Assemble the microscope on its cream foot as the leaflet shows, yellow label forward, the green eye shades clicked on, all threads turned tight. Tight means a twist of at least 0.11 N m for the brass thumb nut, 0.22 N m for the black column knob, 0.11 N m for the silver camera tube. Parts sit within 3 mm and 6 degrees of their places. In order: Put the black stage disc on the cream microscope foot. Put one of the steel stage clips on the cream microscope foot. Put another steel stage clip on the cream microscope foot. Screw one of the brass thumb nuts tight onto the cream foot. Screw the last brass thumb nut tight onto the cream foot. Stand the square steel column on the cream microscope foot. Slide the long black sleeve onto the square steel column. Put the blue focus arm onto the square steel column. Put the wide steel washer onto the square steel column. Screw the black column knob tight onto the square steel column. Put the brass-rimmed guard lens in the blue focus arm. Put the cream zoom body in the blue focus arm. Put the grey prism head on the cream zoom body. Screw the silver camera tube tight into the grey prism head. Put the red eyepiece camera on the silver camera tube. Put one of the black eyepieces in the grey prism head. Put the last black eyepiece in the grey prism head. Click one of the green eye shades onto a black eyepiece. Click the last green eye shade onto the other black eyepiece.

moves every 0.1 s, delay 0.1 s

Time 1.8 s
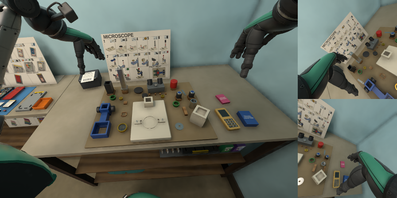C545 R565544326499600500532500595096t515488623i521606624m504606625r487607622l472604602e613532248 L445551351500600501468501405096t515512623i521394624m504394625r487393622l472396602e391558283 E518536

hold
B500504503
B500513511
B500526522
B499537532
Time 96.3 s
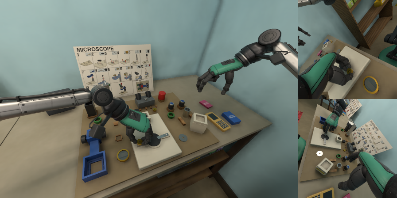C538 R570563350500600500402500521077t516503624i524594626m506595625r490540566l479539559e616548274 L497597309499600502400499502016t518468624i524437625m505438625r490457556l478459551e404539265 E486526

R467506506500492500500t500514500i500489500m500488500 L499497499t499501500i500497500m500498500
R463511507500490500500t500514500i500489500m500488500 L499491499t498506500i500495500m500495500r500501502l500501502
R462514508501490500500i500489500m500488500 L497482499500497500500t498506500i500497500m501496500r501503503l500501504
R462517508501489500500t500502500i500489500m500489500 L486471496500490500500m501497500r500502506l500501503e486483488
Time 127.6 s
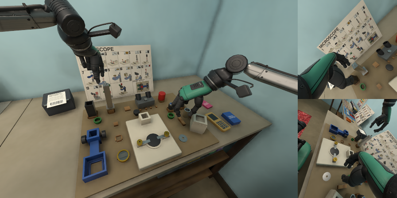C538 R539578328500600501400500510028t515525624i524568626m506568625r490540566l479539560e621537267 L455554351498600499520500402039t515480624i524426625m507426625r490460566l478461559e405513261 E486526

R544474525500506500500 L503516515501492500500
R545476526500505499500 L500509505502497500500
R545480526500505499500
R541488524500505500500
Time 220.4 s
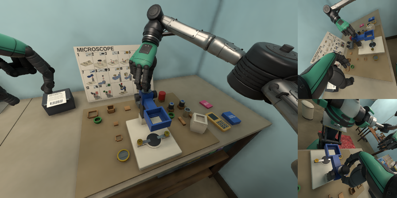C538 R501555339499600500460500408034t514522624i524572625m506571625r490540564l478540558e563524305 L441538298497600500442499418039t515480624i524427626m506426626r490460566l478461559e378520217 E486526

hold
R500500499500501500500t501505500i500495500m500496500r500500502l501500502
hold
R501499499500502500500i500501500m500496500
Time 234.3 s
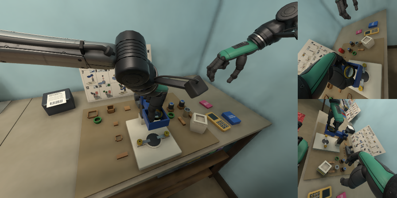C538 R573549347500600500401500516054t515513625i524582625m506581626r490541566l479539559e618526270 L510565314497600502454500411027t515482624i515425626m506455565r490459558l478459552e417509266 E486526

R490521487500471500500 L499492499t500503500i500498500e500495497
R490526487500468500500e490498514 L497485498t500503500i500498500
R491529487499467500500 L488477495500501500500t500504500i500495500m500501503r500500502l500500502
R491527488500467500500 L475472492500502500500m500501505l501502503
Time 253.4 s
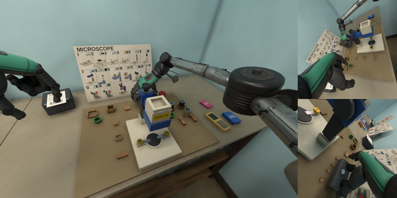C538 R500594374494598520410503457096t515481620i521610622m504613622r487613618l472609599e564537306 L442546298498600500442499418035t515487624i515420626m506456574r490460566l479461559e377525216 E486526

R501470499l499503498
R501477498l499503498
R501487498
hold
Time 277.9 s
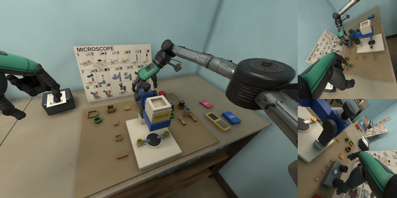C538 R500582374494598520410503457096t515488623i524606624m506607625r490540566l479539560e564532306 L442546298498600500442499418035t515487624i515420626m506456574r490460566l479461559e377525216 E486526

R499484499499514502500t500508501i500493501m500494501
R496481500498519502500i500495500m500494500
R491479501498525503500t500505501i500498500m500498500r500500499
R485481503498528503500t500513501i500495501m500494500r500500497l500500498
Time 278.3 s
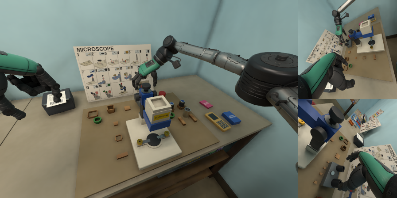C538 R500576375495598518403500474084t515498624i524596626m506598625r490540566l479539560e569527305 L442546298498600500442499418035t515487624i515420626m506456574r490460566l479461559e377525217 E486526

R482490505497530502500t500502500i500499500m500498500r500500499l500500499e499486497
R480500506497530502500t500496499m499500500r500500501l500500501e492484498
R485511505498530501500i500502499m500502500l500500501
R493519504498530499500m500501500
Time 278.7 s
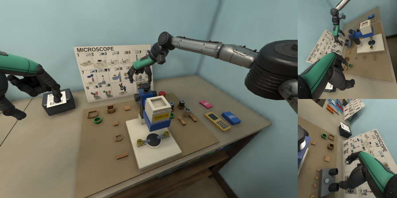C538 R492572377499599515401497517076t515503625i524594626m506594625r490540565l479539559e570521303 L442547298498600500442499418035t515487624i515420626m506456574r490460566l479461559e377525217 E486526

R502523502498530498500
R508523499498530497500e495487496
R513522497498530496500e498494498
R515521497499530495500e498500500
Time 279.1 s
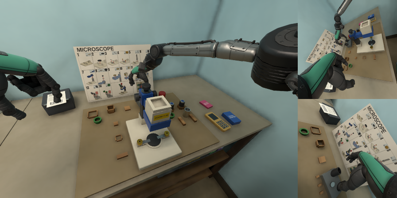C538 R492580378506599510415500552080t515499624i524595625m506595625r490540566l478539560e568515302 L442547298498600500442499418035t515487624i515420626m506456574r490460566l479461559e377526216 E486526

R515518497499527495500e495501501
R513515496499522495500e495505503
R510510497500516496500e497506503
R508508497500510497500e499508502
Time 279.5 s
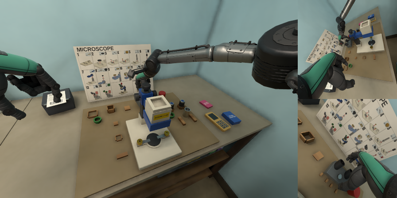C538 R498589376517599502445508583080t515499624i524595625m506595625r490540566l478539560e567515302 L442547298498600500442499418035t515487624i515420626m506456574r490460566l479461559e377525217 E486526

R505505498500505498500e498505502
hold
hold
hold
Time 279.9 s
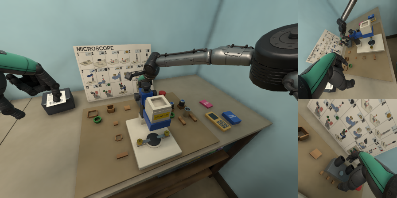C538 R501591376519598500454509588080t515499624i524595625m506595625r490540566l478539560e567516302 L442546298498600500442499418035t515487624i515420626m506456574r490460566l479461559e377525216 E486526

hold
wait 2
R501504498
R500510498e499509503
R500516498e501515504
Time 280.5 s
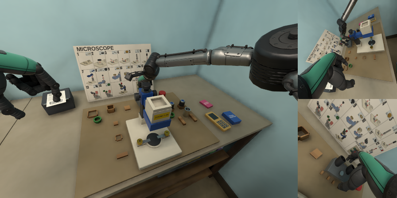C538 R501592375520598500454509588080t515499624i524595625m506595625r490540566l478539560e567516302 L442546298498600500442499418035t515487624i515420626m506456574r490460566l479461559e377525216 E486526

R500518499t500504500i500496500m500497500e500516504
R500515499i500498500m500498500
R500510499t500512501i500494501m500494500r500500498l501500498
R500506498t500502500i500498500m500499500r500499500l501500500
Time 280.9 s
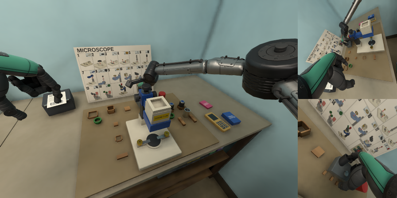C537 R500599376520598500454509588074t515503624i524592625m506593625r490540566l478539559e567522304 L442547298498600500442499418035t515487624i515420626m506456574r490460566l479461559e377526217 E486526

Rt500498500m500499500r500500501
Rl500500501
Rt500502500i500497500m500497500
Rt500504500i500494500m500495500
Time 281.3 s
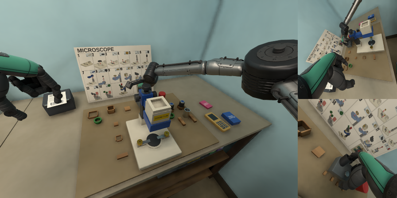C537 R500600376520598501454509588072t515504625i524590625m506591625r490540566l479539559e567523304 L442547298498600500442499418035t515487624i515420626m506456574r490460566l479461559e377526217 E486526

Rm500495500
Rt500504500i500495500m500495500
Rt500504500i500495500m500495500
Ri500495500m500495500
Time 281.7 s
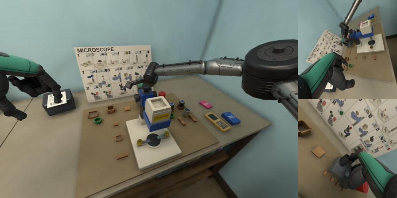C537 R500600376520598501454508588060t515509625i524583625m506584625r490540566l479539560e567523304 L442547298498600501442499418035t515487624i515420626m506456574r490460566l479461559e377526217 E486526

Rt500504500i500500501m500495500
Rt500504500i500501500m501500500
Rt500504500i500497500m500498500
Rt501513499i499491499m500493499r500500498l500500498
Rt501522496i499487498m499488497r500500497
Rt501524496i499487498m500488497l501500497
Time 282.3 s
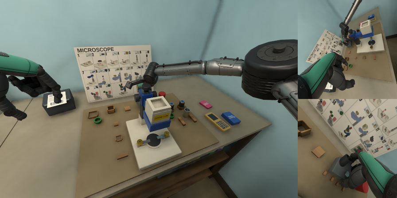C537 R500600376520598501454508588054t515512625i524581626m506581626r490540565l479539559e567523304 L442547298498600501442499418035t515487624i515420626m506456574r490460566l479461559e377526217 E486526

Rt501526495i499486498m500487497r500500497
Rl501501498
Rr500500497l500500498
Rl500500498
hold
Rr500500497l500501498
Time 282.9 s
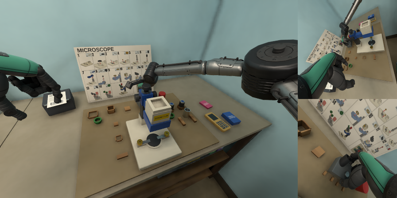C537 R500600376520598501454509588053t516512624i523580625m506580625r490541560l479540554e567523304 L442547298498600500442499418035t515487624i515420626m506456574r490460566l479461559e377526217 E486526

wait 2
R501502498r500501497l500501498
R501499498
R501495498
R501492498
R500490499
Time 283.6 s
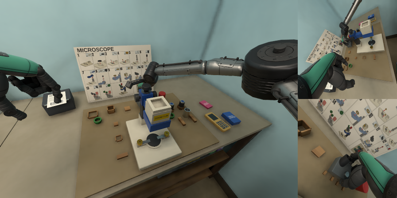C538 R501599376520598500454509588053t516512624i523580625m506580625r490542557l478541551e567523304 L442547298498600500442499418035t515487624i515420626m506456574r490460566l479461559e377526216 E486526

hold
R500495499
hold
hold
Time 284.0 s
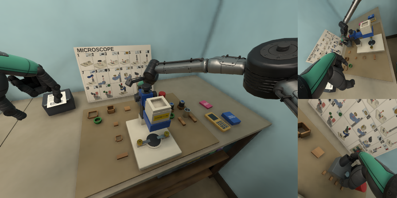C537 R500597376520598500454509588053t516512624i523580625m506580625r490542557l478541551e567522304 L442547298498600500442499418035t515487624i515420626m506456574r490460566l479461559e377526217 E486526

hold
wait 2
R501493498
R501487498
R500484499
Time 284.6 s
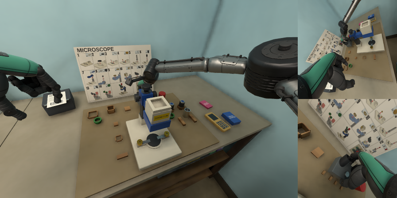C538 R501596376520598500454509588053t516512624i523580625m506580625r490542557l478541551e568522303 L442547298498600500442499418035t515487624i515420626m506456574r490460566l479461559e377526216 E486526

R500486499
R500491499
hold
hold
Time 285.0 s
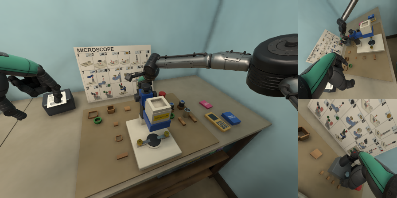C538 R501592376520598500454509588053t516512624i523580625m506580625r490542557l478541551e568520303 L442547298498600500442499418035t515487624i515420626m506456574r490460566l479461559e377526216 E486526

hold
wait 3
R502491498499497501500
R505484497498493502500
R510477495498486503500e520498495
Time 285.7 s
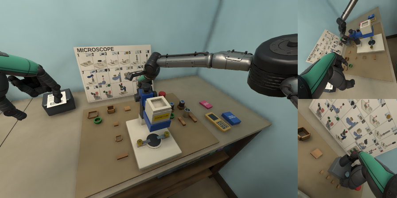C538 R501590376519598500451510587053t516512624i523580625m507580625r490542557l478541551e569520303 L442547298498600500442499418035t515487624i515420626m506456574r490460566l479461559e377526216 E486526

R515475492497480504500e526499493
R520473490496474506500e532507492
R523472488496470507500t500526495i500487498r499501499e532512492
R525474486497469507500e528513492
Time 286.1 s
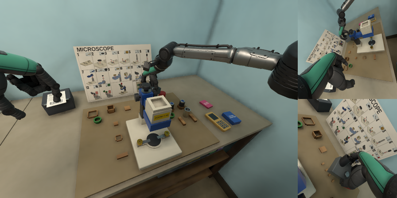C538 R508579373512599501426509567053t515512624i524580625m507580625r490542557l478541551e580520300 L442546298498600501442499418035t515487624i515420626m506456574r490460566l479461559e377525216 E486526

R524474485497469507500e522511492
R524475482498468506500
R523477480498468506500
R522477479499468506500
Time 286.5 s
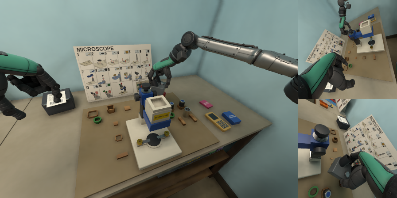C538 R518569367503600502404502527052t514512624i525579625m507580625r490543556l478541551e591524296 L442547298498600500442499418035t515487624i515420626m506456574r490460566l479461559e377525216 E486526

R521477478499468506500
R519477476500468505500t503526495
R516477474501468504500e498498501
R514478472501468504500e497495501
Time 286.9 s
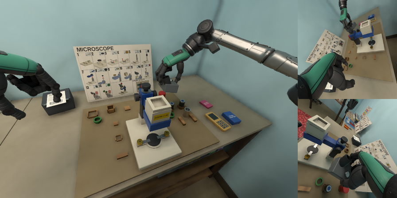C538 R526560358494600502402494482052t514512624i525579625m507580625r490543556l478541551e594527294 L442546298498600500442499418035t515487624i515420626m506456574r490460566l479461559e377525216 E486526

R511477470502468504500e497495501
R508478469502468504500e495496503
R504478468503468503500e495496502
R500480467503468503500e493495504
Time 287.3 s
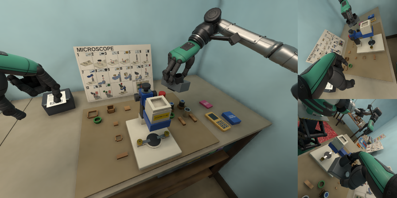C538 R530551346487599502421491439052t515512624i525580625m507580625r490543556l478541551e595525294 L442547298498600500442499418035t515487624i515420626m506456574r490460566l479461559e377525216 E486526

R496480466504468502500e492495504
R492482466504468502500e490495505
R488483467505468502500e488492505
R485485467505468502500e486492506
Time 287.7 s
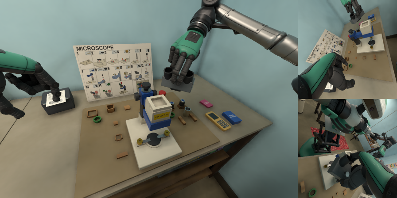C538 R528543333482598503456494410052t515512624i525580625m507580625r490543556l478541551e593523294 L442546298498600500442499418035t515487624i515420626m506456574r490460566l479461559e377525216 E486526

R482487468506468501500e485489506
R480491469506468501500t503526496m499487497e483482503
R478492471506469501500e481474501
R478495474505472501500e481476500
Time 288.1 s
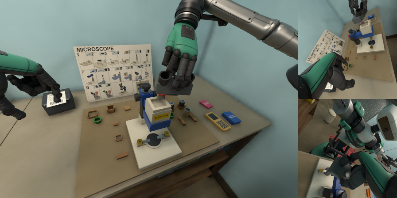C538 R520540320478598502502503400053t516512624i525580625m507580625r490543556l478541551e588519296 L442547298498600500442499418035t515487624i515420626m506456574r490460566l479461559e377525216 E486526

R479499477505477500500e482483501
R483504484504484500500e486491502
R489507489502491500500
R495505494501496500500
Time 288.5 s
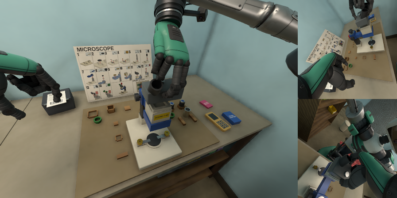C538 R512540313478597502531509406053t516512625i525580625m507580625r490543556l478541551e582511296 L442546298498600500442499418035t515487624i515420626m506456574r490460566l479461559e377525217 E486526

hold
hold
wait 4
R501499499500500501500
R502502499
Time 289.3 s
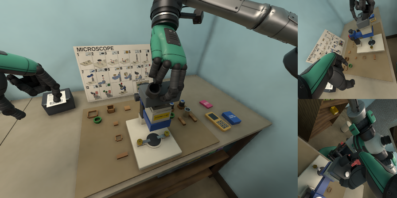C538 R511541312477597502533510406053t516512625i525580625m507580625r490543556l478541551e581511296 L442546298498600500442499418035t515487624i515420626m506456574r490460566l479461559e377525216 E486526

R502504499500500501500
R501505499
R500504499
R500504499
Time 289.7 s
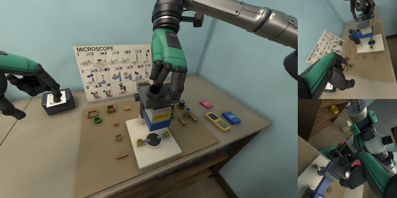C538 R511543312476597502533510406053t516512625i525580625m507580625r490543556l478541551e582512296 L442546298498600500442499418035t515487624i515420626m506456574r490460566l479461559e377525216 E486526

R501504499
R501502499
hold
hold
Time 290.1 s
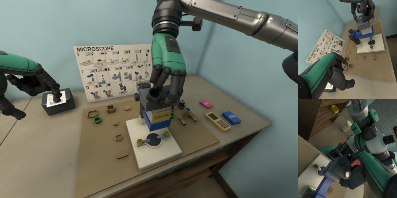C538 R511545312476597502533510406053t516512625i525579625m507579625r490543556l478541551e582513297 L442546298498600500442499418035t515487624i515420626m506456574r490460566l479461559e377525216 E486526

R500500498t501515499i499493500m499493499
Rt500501500i500499500m500499500
Rt500499500i500501500m500501500
Rt500499500i500502500m500502500
Rt500499500i500502500m500502500
Rt500498500i500503500m500503500
Rt500494500i500507500m500507500r500499502l500499502
Rt499490500i500512500m500512500r500500505l500498505
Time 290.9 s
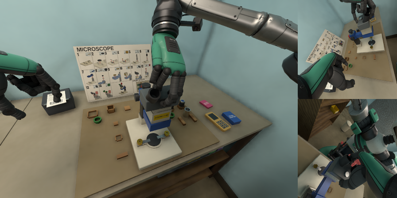C538 R511545312476597502533510406058t516509625i524582625m507582625r490543556l478541551e582513297 L442546298498600500442499418035t515487624i515420626m506456574r490460566l479461559e377525217 E486526

Ri499509500r500498506l500499504
Rt499496500r501497505
Rr500498504l501500502
Rr500499503
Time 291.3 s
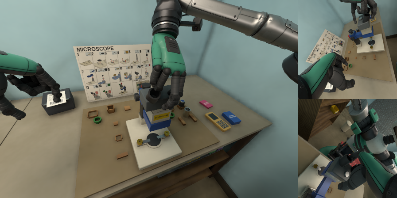C538 R511545312476597502533510406080t515499625i524594625m507594626r490541562l478540555e582513297 L442546298498600500442499418035t515487624i515420626m506456574r490460566l479461559e377525217 E486526

R501499499r500500502l500500502
Rl500500502
hold
R500499499
Rl500500501
R500498499
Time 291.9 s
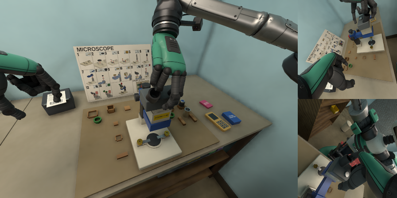C538 R511545312476597502533510406080t515499625i524594625m507594625r490540566l478540559e582513297 L442546298498600500442499418035t515487624i515420626m506456574r490460566l479461559e377525217 E486526

hold
Rl501499500
R501496498
R501488498
